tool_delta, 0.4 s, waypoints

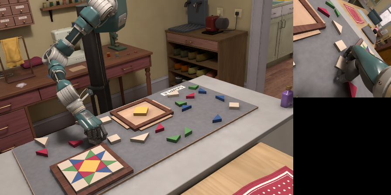R -273 645 999, 0 100 0, 83 0 -56, 32, tips 16 14 108, 16 79 110, 6 43 74, -10 40 66, -21 39 59. Base. Camera 664, -4 42 90, 100 9 0

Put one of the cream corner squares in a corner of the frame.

R500500500500500500490t501508499i501492498m500500500r500500500l500500500
